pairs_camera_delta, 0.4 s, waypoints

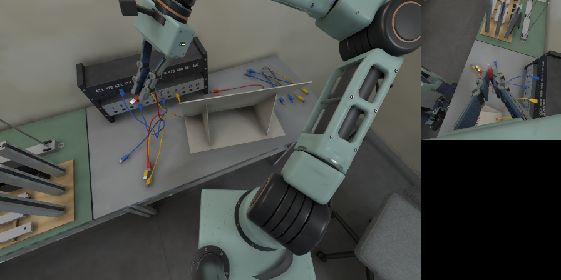R -170 -125 427, -53 64 56, -73 -68 8, 11. Base. Camera 1405, 0 -49 -87

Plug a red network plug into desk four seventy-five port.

position x=-5 y=-37 z=-36 rotation rx=+9.3 ry=+5.3 rz=+23.1 grip=-11
